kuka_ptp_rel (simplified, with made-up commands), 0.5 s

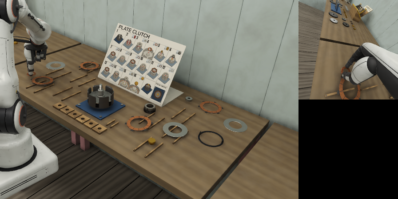R joints -45 8 116 33 32 -60, 389 463 49, -11 5 -99, 41 91 1, 8, tips 22 44 177, 23 84 178, 9 63 89, -14 60 80, -31 60 73. Torso joints 391. Base. Camera -289 -957 802, 64 57 -51, 70 -71 7

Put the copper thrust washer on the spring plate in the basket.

PTP_REL {A1 15.34, A2 -10.31, A3 5.38, A4 -2.84, A5 14.57, A6 -15.27}
GRIP(0.0)
SET_middle({middle_x 0.0, middle_y 1.0, middle_z 0.4})
SET_ring({ring_x 0.4, ring_y 1.4, ring_z -0.8})
